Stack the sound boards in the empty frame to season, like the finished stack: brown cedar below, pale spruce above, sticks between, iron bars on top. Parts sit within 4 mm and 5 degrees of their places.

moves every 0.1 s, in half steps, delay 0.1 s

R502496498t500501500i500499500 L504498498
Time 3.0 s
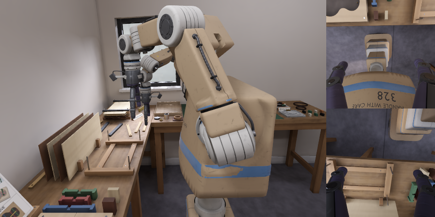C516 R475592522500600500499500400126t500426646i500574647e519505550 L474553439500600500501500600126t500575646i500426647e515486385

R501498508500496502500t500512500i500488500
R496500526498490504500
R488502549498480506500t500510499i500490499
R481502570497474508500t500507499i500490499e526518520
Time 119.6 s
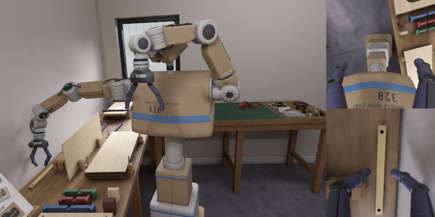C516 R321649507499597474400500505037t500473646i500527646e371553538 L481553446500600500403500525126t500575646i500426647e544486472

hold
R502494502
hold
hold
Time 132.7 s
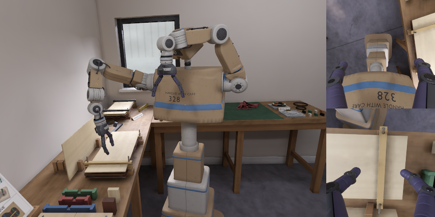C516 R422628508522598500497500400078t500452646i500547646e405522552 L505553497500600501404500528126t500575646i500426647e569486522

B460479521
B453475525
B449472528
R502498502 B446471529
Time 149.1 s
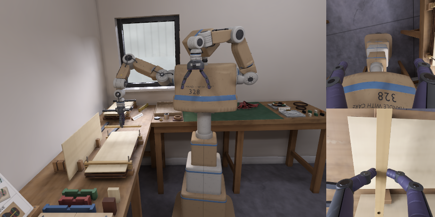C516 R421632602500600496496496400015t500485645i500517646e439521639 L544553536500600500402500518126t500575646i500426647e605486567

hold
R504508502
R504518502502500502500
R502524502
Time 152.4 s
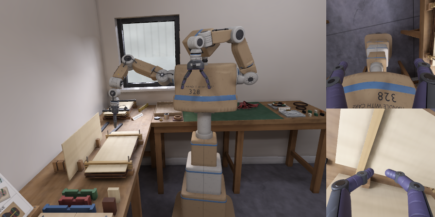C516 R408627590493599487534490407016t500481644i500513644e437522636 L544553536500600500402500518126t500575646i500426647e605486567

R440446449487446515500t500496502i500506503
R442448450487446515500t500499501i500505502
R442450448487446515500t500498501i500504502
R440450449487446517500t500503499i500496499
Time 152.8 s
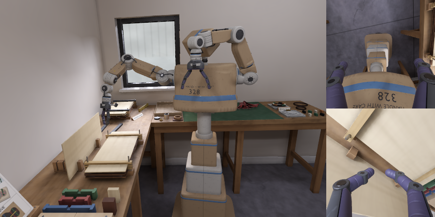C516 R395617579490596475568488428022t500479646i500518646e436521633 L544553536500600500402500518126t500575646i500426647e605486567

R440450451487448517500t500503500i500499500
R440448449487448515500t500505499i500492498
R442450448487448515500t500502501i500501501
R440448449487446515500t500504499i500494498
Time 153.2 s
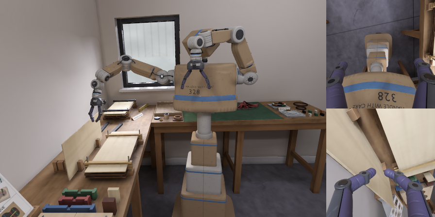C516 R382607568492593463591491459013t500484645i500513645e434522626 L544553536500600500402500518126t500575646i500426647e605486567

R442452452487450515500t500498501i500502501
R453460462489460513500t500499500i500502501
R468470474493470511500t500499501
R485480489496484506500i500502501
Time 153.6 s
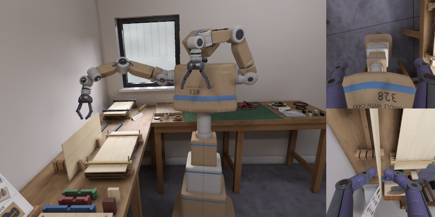C516 R371598558498589454600498491014t500483646i500514646e431525612 L544553536500600500402500518126t500575646i500426647e605486567

R498490498
hold
R504498504498500500500
R504498504
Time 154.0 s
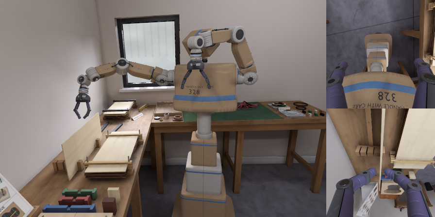C516 R369597557498589454600500496015t500484646i500515647e430526608 L544553536500600500402500518126t500575646i500426647e605486567

hold
hold
hold
R508494503
hold
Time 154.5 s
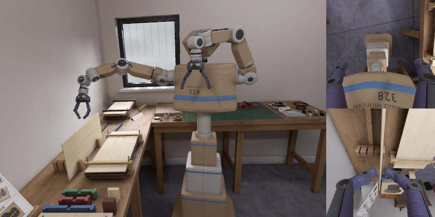C516 R369597557499588453600500496015t500484646i500515647e430527608 L544553536500600500402500518126t500575646i500426647e605486567

hold
hold
R506512504
R506528504500500502500
R506544506
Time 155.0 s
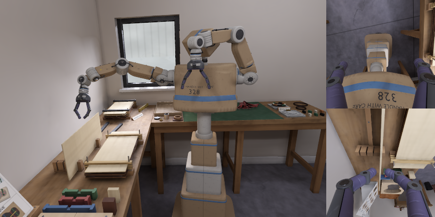C516 R369598557499588453600500496015t500484646i500515647e430527609 L544553536500600500402500518126t500575646i500426647e605486567

R504548506t500501500i500499500
R504548506
R504536502
R506524502
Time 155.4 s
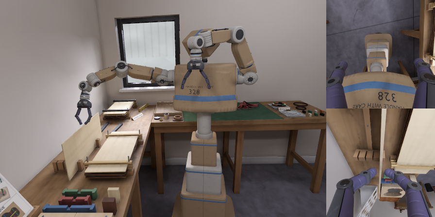C516 R369608557498588453600500496014t500485646i500515647e429532609 L544553536500600500402500518126t500575646i500426647e605486567

R506514504
hold
hold
hold
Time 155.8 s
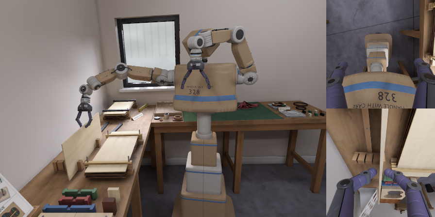C516 R369613557498588453600500496013t500485646i500514647e428534609 L544553536500600500402500518126t500575646i500426647e605486567

Rt500505500i500495500
hold
Rt500505500i500495500
Rt500505500i500495500
Rt500505500i500495500
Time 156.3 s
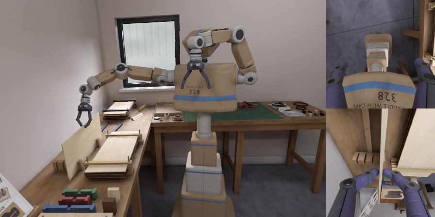C516 R369613557498588453600500496004t500490646i500510647e428534609 L544553536500600500402500518126t500575646i500426647e605486567

Rt500505497i500491496
Rt500515491i500476486
Rt500524485i500465476
R506492504t500525484i500464474
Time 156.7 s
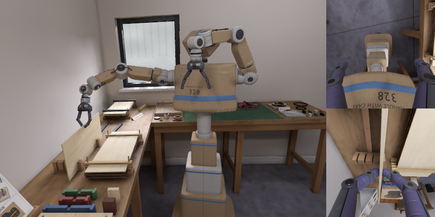C516 R369613557498588453600500496000t500492646i500508647e428534609 L544553536500600500402500518126t500575646i500426647e605486567

R506488504t500525485i500464475
R506476504
R506462504
R506444504
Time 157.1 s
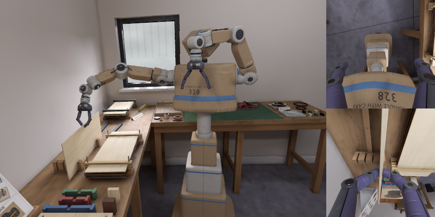C516 R369611557498588453600500496000t500493645i500507646e428533609 L544553536500600500402500518126t500575646i500426647e605486567

R506424504
R508406503
R508394501
R508402501
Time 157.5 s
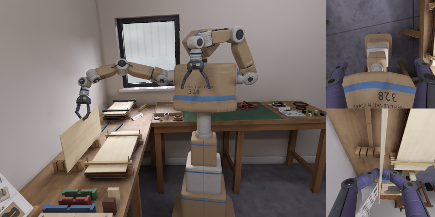C516 R369598557498588453600500496000t500493645i500507646e431526610 L544553536500600500402500518126t500575646i500426647e605486567

R506422502
R504448504
R504474504
hold
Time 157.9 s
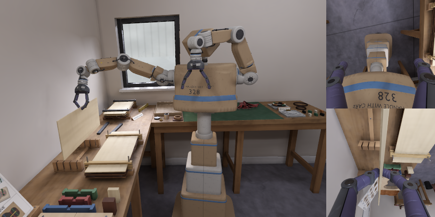C516 R369582557498588453600501496000t500493645i500507646e433519608 L544553536500600500402500518126t500575646i500426647e605486567

hold
hold
B499503501
B498511503
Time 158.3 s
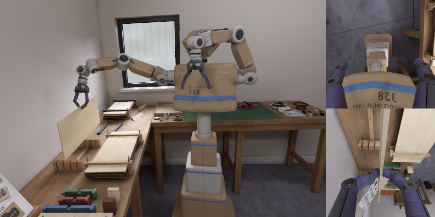C516 R369582557498588453600500496000t500493645i500507646e434519608 L544553536500600500402500518126t500575646i500426647e606486567

B495522507
B492534510
B489544514
B486554516
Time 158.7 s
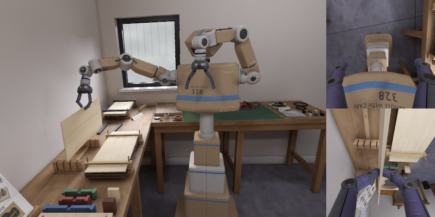C516 R378582554499588453600500498000t500493645i500507646e442518606 L553553536500600500401500517126t500575646i500426647e615485568

B485559518
B484565520
B484565520
B483567520
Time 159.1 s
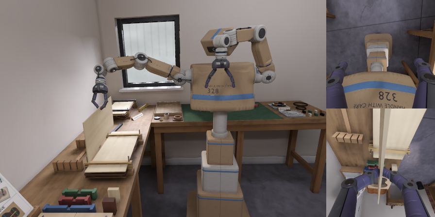C516 R406581546501588453600501503000t500493645i500507646e466518601 L582553537500600500401500512126t500575646i500426647e641485572

B483564519
B485558518
B487551516
B490541513
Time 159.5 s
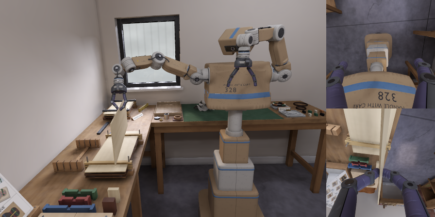C516 R437581539504588453600500508000t500493645i500507646e493519597 L613553540500600500400500506126t500575646i500426647e669486578

B493530509
B495519506
hold
hold
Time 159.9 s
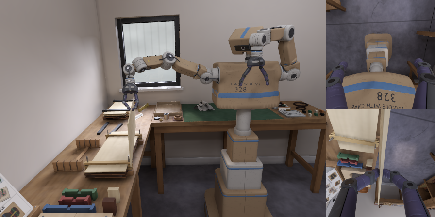C516 R452582536505588454599500511000t500493645i500507646e507520595 L628553542500600500400500503126t500575646i500426647e683486581

hold
hold
hold
hold
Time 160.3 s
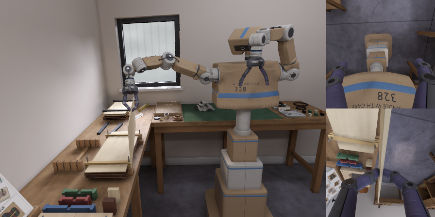C516 R452582536505588454599500511000t500493645i500507646e508519596 L627553542500600500400500503126t500575646i500426647e684486582

hold
hold
hold
hold
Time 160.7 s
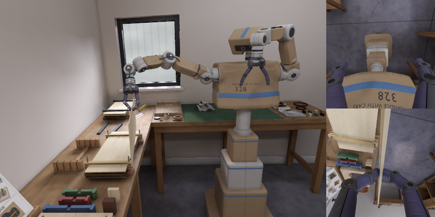C516 R452581536505588453599500511000t500493645i500507646e508519596 L628553542500600500400500503126t500575646i500426647e684486582

R493490513499502512500
R480486524498504524500
R468484533499506534500
R467486535499508536500
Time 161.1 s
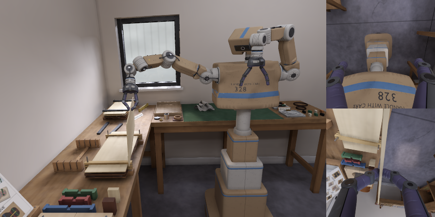C516 R449581538497588453599508510000t500493645i500507646e508517599 L628553542500600500400500503126t500575646i500426647e684486582

R465486535499508536500
R462486533499506538500
R464488531499506538500
R466492531499506538500
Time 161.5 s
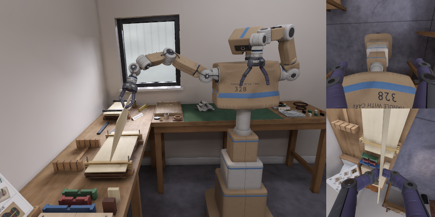C516 R441579544473584453594533505000t500493645i500507646e509513610 L628553542500600500400500503126t500575646i500426647e684486582

R468496531499506538500
R470502530499506538500
R476512526499506536500
R482522523499506536500
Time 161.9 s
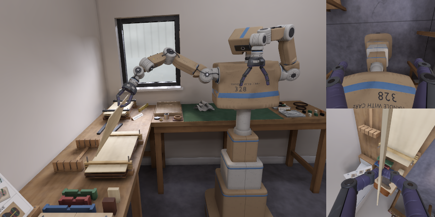C516 R432579550450573454582557501000t500492645i500507646e510513619 L628553542500600500400500503126t500575646i500426647e684486582

R491538519499504538500
R499552516499504538500
R511568511501502536500
R519578507500502532500
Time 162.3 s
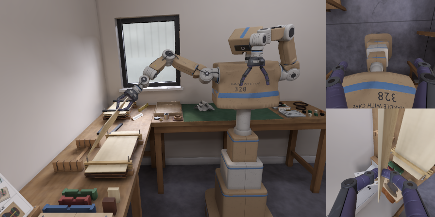C516 R429587553432558455565576498000t500492646i500507646e509517623 L628553542500600500400500503126t500575646i500426647e684486582

R524584504500502530500
R526580502500500526500
R530574502500500520500
R532566503499500516500
